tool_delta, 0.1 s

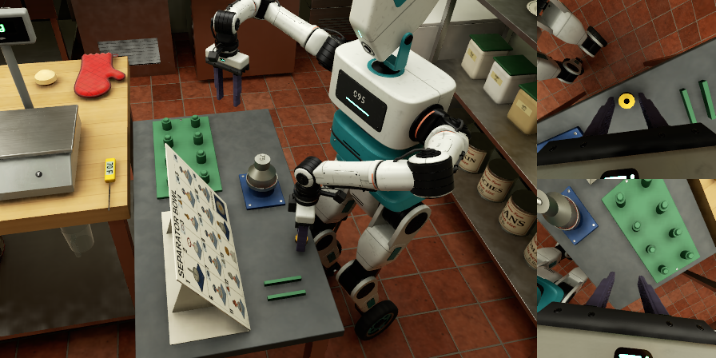R -96 892 1263, 0 100 0, -85 0 52, 54. L 131 1058 837, 0 100 0, -9 0 -100, 56. Base. Camera 1953, 3 70 71, 100 -4 0

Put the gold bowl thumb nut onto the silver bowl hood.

L500501500500500500460 B500500500
